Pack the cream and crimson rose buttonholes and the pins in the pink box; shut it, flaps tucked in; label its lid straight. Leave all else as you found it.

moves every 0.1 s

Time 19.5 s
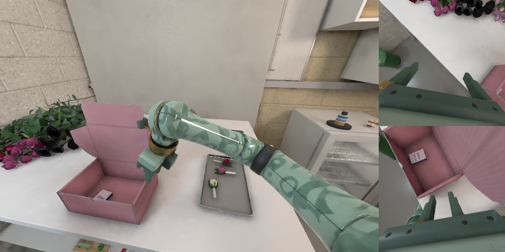C527 R473585329467593517544499590027e552567327 L342574305479587546591500541110e368558217 E476527

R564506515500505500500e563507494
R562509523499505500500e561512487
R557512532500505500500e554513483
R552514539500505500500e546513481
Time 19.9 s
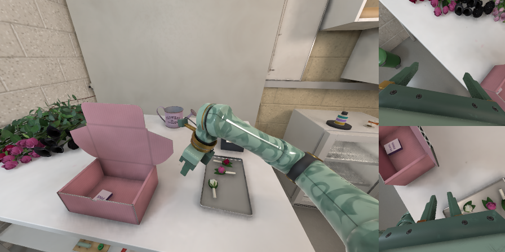C527 R496588338467593519550500587027e577572323 L342573305479586546591500541110e368558217 E476527

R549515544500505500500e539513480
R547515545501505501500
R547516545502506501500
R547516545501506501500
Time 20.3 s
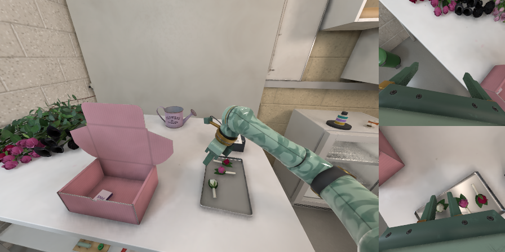C527 R516596357467592522556500583027e592577314 L342574305479586546591500541110e368558217 E476527

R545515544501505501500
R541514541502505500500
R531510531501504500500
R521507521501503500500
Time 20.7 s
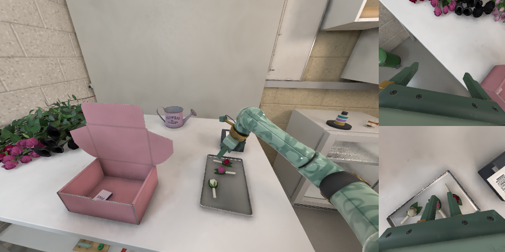C527 R534602374468592524562501579027e596578311 L342574305479587546591500541110e368558217 E476527

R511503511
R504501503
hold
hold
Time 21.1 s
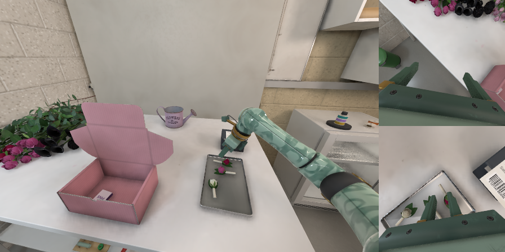C527 R536603376468591525562500578027e597579310 L342574305479586546591500541110e368558217 E476527

hold
hold
R496511504
R493522507500501501500e489516500
R492526507
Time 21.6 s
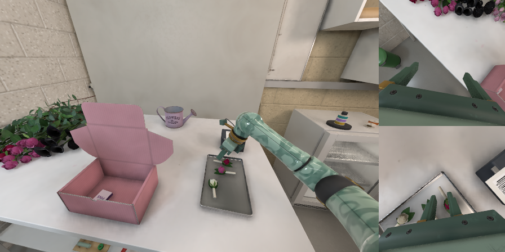C527 R534609378468591525563501578027e594581310 L342574305479587546591500541110e368558217 E476527

R494523505500501500500
R497518503
R499514501
R499508500
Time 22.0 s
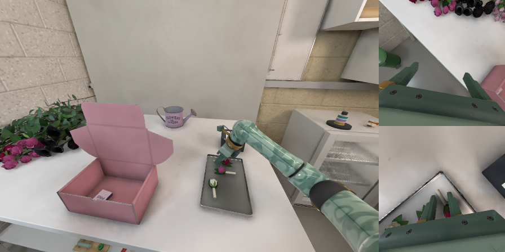C527 R533616379469591525563500577027e592586310 L342573305479586546591500541110e368558217 E476527

hold
hold
R500500500500500500481
hold
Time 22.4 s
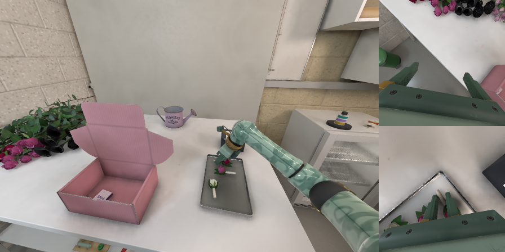C527 R533616379469591526563500577020e592586309 L342573305479586546591500541110e368558217 E476527

R500500499
hold
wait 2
R501486499
R501471498
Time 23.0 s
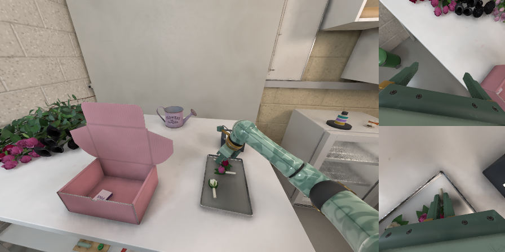C527 R533614379469591526563500577009e592585310 L342573305479587546591500541110e368558217 E476527

R499460494500501500500
R495457487500503500500
R485459474500506500500
R476464462500509500500
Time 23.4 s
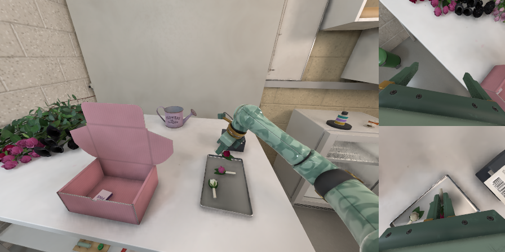C527 R531599375469591527566500575009e594577313 L342573305479586546591500541110e368558217 E476527

R470467455499510500500
R468470453499511500500
R467470452499511500500
R466470452499512500500
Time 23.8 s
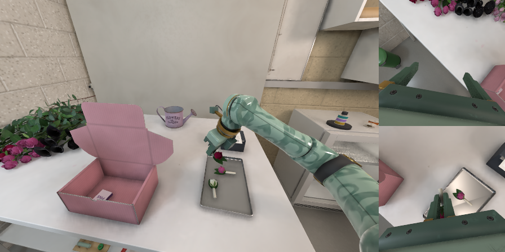C527 R516583354475591533578499562009e592567318 L342573305479587546591500541110e368558217 E476527

R463471454499513501500
R459472458499514501500
R453473463499516500500
R449474469499519500500
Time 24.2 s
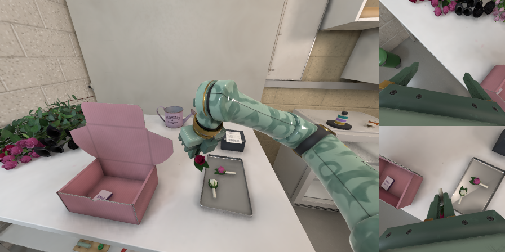C527 R498571336482591537590500544009e574549327 L342573305479586546591500541110e367558217 E476527

R445477477499520500500e433450506
R443481483499521500500e429456497
R443488489499524500500e430464490
R445497494500526501500
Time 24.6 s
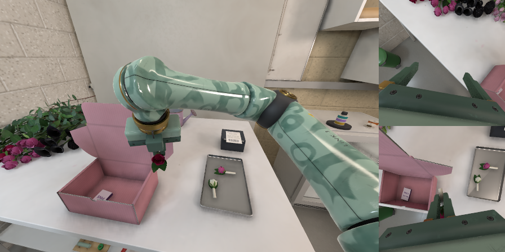C527 R477564330494591540599499517009e545529326 L342574305479586546591500541110e368558217 E476527

R452509501500527501500
R461519506500527501500
R469530511500527501500
R475538515500527501500
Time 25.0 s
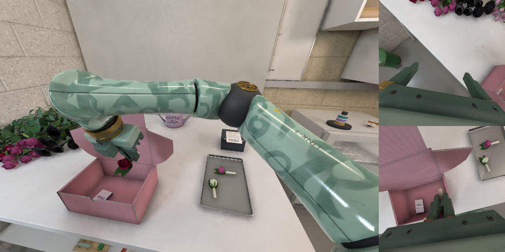C527 R457571331513591539596499471009e522526319 L342573305479586546591500541110e368558217 E476527

R479543518500528501500
R481545518500526501500
R487546513500518502500
R494547507501510502500
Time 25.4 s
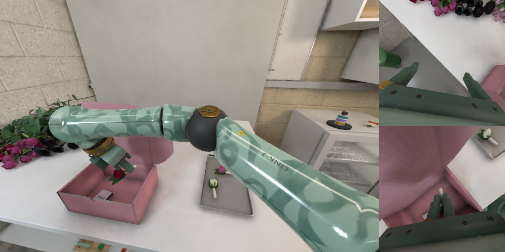C527 R449590338525591532579499439009e508538313 L343573305479587546591500541110e368558217 E476527

R499545504501504501500
R501543503
R502540502
R502536501
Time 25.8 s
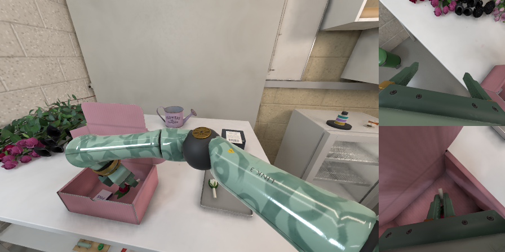C527 R449608340526591532577500436009e506549313 L342573305479587546591500541110e368558217 E476527

R501527500
R500518499500500501514
R500509499
hold
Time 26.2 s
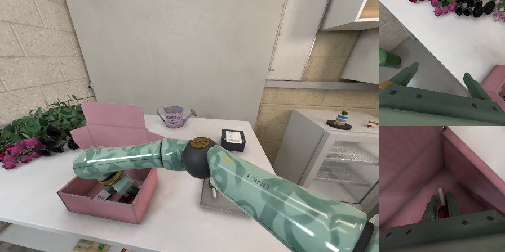C527 R449616340526591532577501436023e506554313 L342573305479586546591500541110e368558217 E476527

hold
hold
hold
R501490499499499500500
R501476499
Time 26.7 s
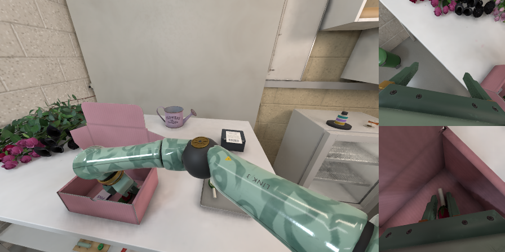C527 R449616340526591532577500436023e506554313 L342573305479586546591500541110e368558217 E476527

R500459499499500500500
R501450497499500500500
R508447493500497499500
R519453489500495499503
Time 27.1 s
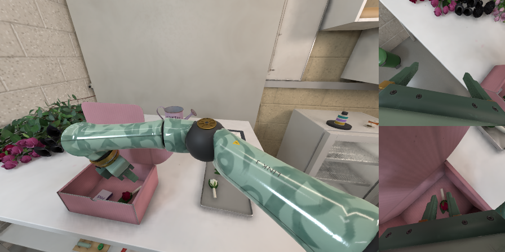C527 R450595339525592532578500438023e509541315 L342573305479586546591500541110e368558217 E476527

R536468484500492500500
R552483479499488500500
R562494478499486499500
R564499481499486499500
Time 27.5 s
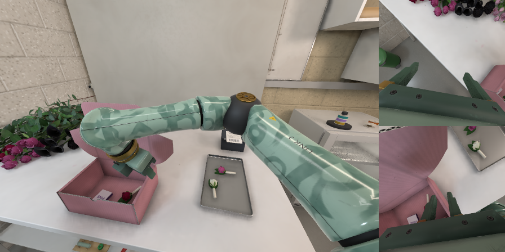C527 R470586331519592536588501452026e531531324 L342573305479586546591500541110e368558217 E476527

R564505487499485499500
R564512494499485499500
R563520503499485499500e571530506
R560525510499486499500e572541499
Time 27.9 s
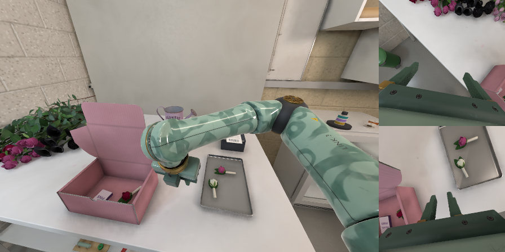C527 R496590328510592539596501473026e560537328 L342573305479586546591500541110e368558217 E476527

R557528513500486499500e572541490
R552526513500487499500e566536481
R540520510500490499500
R527514507500493499500
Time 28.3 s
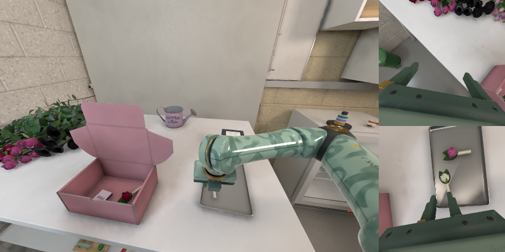C527 R518601334503592540600500492026e588553322 L342573305479586546591500541110e367558217 E476527

R514508503
R505502501
hold
hold
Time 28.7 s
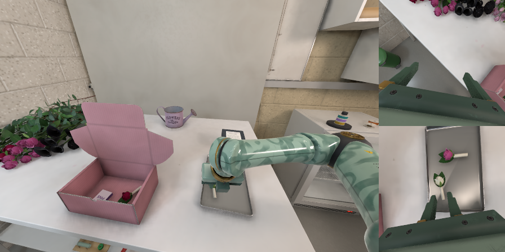C527 R522603335503592540600500495026e593555319 L342574305479587546591500541110e368558217 E476527

R500511503501500500500
R500522506
R500524506
R500520504501500501500
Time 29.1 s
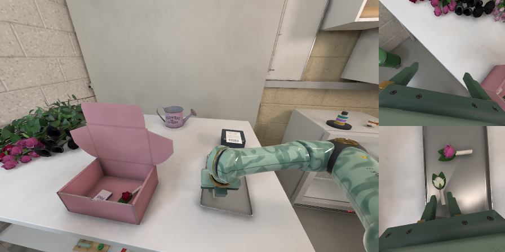C527 R522612337503591540600500495026e593559319 L342574305479587546591500541110e368558217 E476527

R500516502
R501513501
R500507500
hold
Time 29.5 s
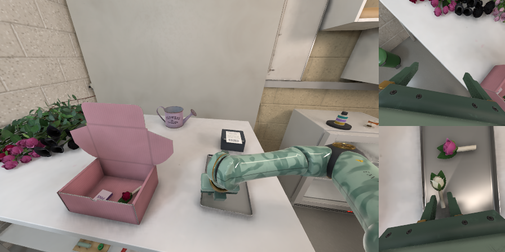C527 R522616338502591541600500495026e593562318 L342573305479586546591500541110e368558217 E476527

hold
R500502500499500500482
hold
hold
hold
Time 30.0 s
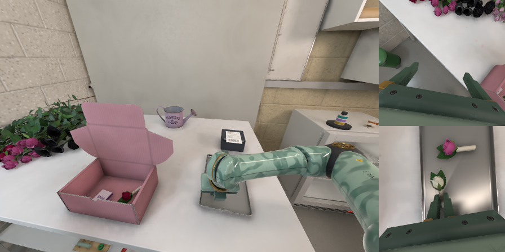C527 R522616338503591541600500495009e593562318 L342573305479586546591500541110e368558217 E476527

hold
R500502500500500501497
hold
hold
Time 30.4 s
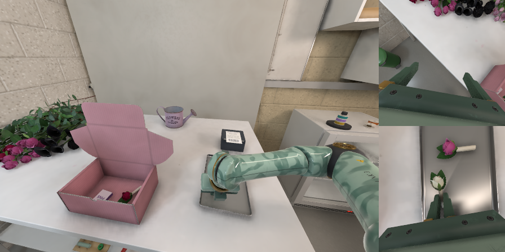C527 R522616338502591541600500495009e593562318 L342573305479586546591500541110e368558217 E476527

R500487499
R499471498
R494459495500498500500
R486455491500495500500
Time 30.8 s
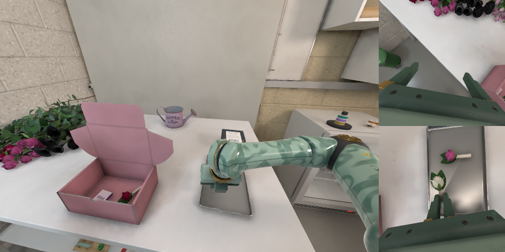C527 R521606337501591541600501496009e593557319 L342573305479586546591500541110e368558217 E476527

R470456486500490499500
R456460481500485499500
R447463478500482500500
R444464478500480500500
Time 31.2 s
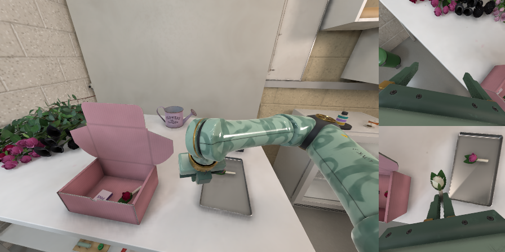C527 R501586328492591540598500520009e577546326 L342574305479587546591500541110e368558217 E476527

R442466481500479500500
R440467486500479500500
R437469494500479501500
R436472501500478501500e449505500
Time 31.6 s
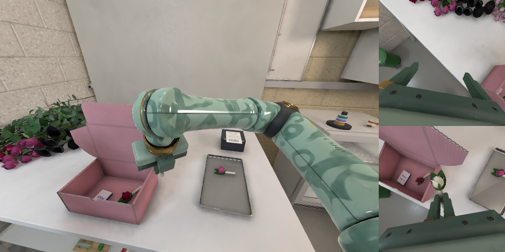C527 R474572324481591536587499549009e554538329 L342574305479587546591500541110e368558217 E476527

R435477508500477501500e448514497
R436485513500478501500e450521494
R441503519500479502500e453532491
R448523524500481502500
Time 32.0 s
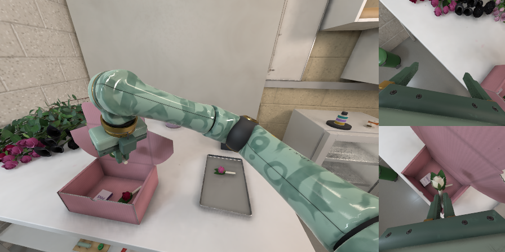C527 R448570330471592526567500574009e532547326 L342574305479586546591500541110e368558217 E476527

R460539527501485502500
R470548525501489502500
R481550519501493502500
R488549513501496501500
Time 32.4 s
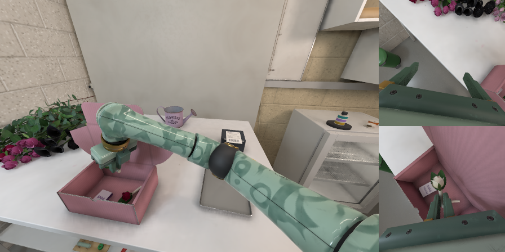C527 R437588338467592521556501583009e522564321 L342574305479587546591500541110e368558217 E476527

R494547508502498501500
R497545504
R499542502
R500537501
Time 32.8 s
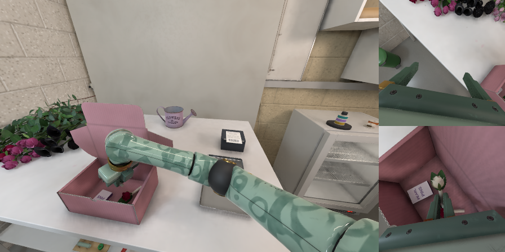C527 R434609341466592522554500584009e522575318 L342574305479587546591500541110e368558217 E476527

R500528501
R500519500500500501514
R501510500
hold
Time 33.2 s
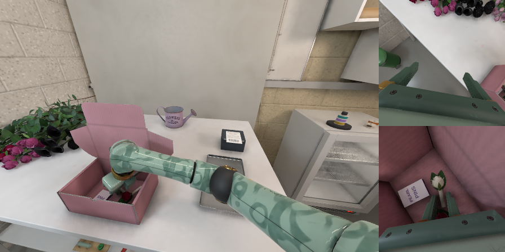C527 R434616341466591522554500584023e523580317 L342574305479587546591500541110e368558217 E476527

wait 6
R501499499
hold
hold
R500499500
R500497500
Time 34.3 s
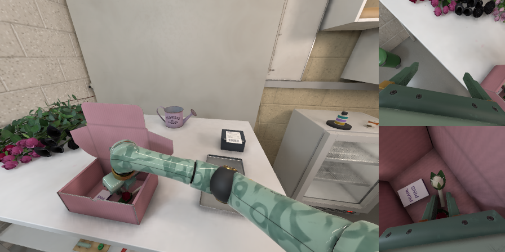C527 R435616341466591522554500584023e524580317 L342574305479587546591500541110e368558217 E476527

R500485499
R501472498500500499500
R502458498
R502448498
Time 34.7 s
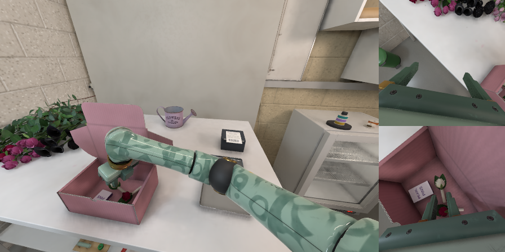C527 R435602340466591522554500584023e523574319 L342574305479586546591500541110e368558217 E476527

R503442498
R503440497
R502439498
R501442499
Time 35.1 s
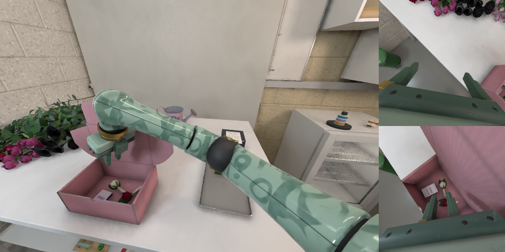C527 R436577340466591522554500584023e520559321 L342574305479586546591500541110e368558217 E476527

R500453499
R500468499
R500483500
hold
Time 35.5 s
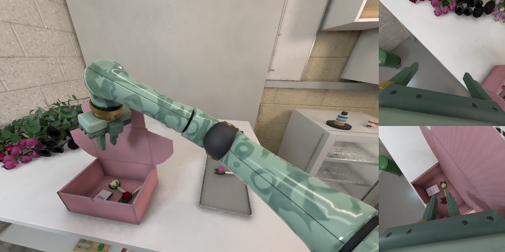C527 R436565340466592522554500584023e518548321 L342574305479587546591500541110e368558217 E476527

hold
hold
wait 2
B499505496
B499513490
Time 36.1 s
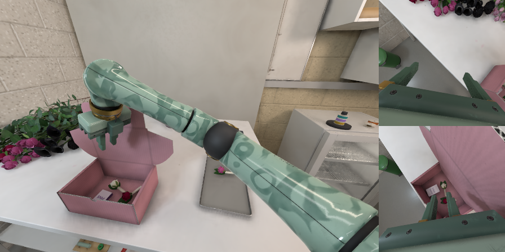C527 R435565340466592522554500584023e518548320 L342573305479587546591500541110e367558216 E476527

B498521483
B497529476
B496536470
B496542466
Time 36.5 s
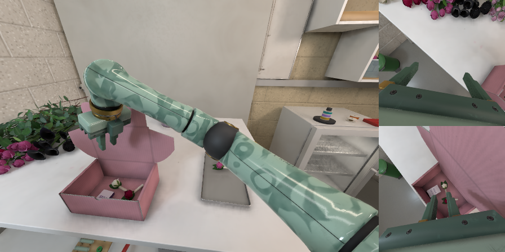C527 R435565340466592522554500584023e518548321 L342574305479587546591500541110e367558217 E476527

B496546463
B495548461
B495548461
B496546463
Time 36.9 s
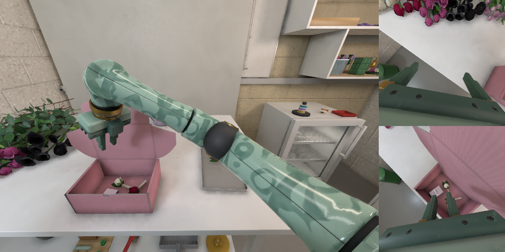C527 R436565340466592522554500584023e518548321 L342574305479587546591500541110e368558217 E476527

B496543465
B496538469
B497531475
B498523482
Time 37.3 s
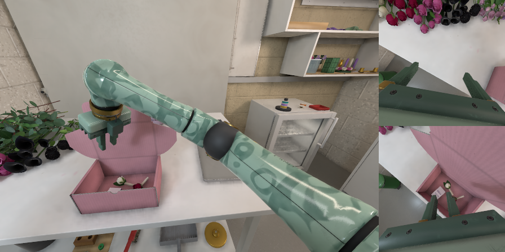C527 R436565340466592522554500584023e518548321 L342574306479587546591500541110e368558217 E476527

B498515488
B499507494
B501508494
B502517486
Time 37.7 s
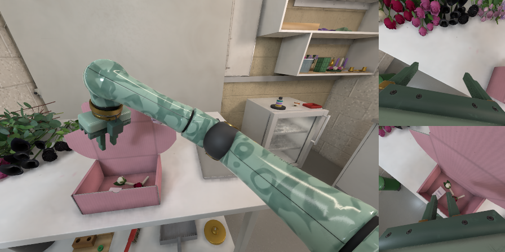C527 R435565340466592522554500584023e517548321 L342573305479586546591500541110e367558217 E476527

B504528476
B505538467
B506545461
B507550456
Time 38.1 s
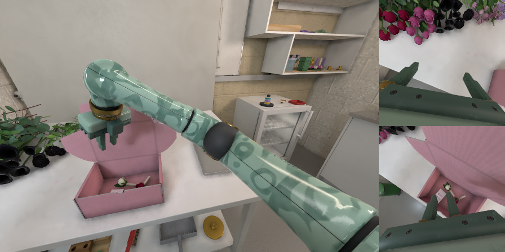C527 R435565340466592522554500584023e518548321 L342574305479586546591500541110e368558217 E476527

B508552454
B508552454
B507549458
B506542464
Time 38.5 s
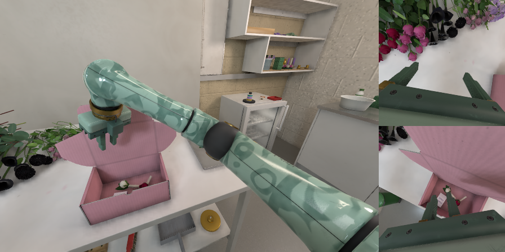C527 R436565340466592522554500584023e518548320 L343574305479587546591500541110e366558218 E476527

B504534471
B503523480
B502512490
hold
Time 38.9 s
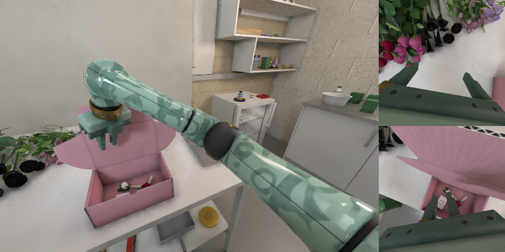C527 R436565340466592522554500584023e519548321 L343574306479587546591500541110e368558217 E476527

hold
hold
hold
hold
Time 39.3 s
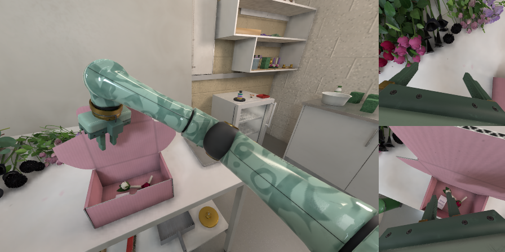C527 R435565340466592522554500584023e518548321 L342574305479586546591500541110e368558217 E476527

hold
R511496499496506501504
R522493499491512501510
R533490499485518502500
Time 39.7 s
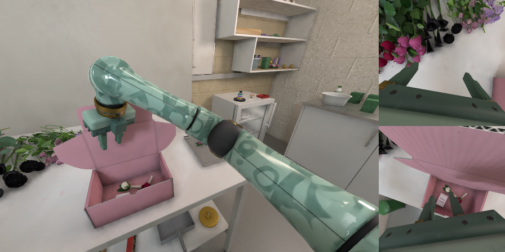C527 R440564340467592519562506579033e522547323 L342574305479587546591500541110e368558217 E476527

R540488498482523502507
R544486498480525502500
R545486499479526502504
R545487502478526502500
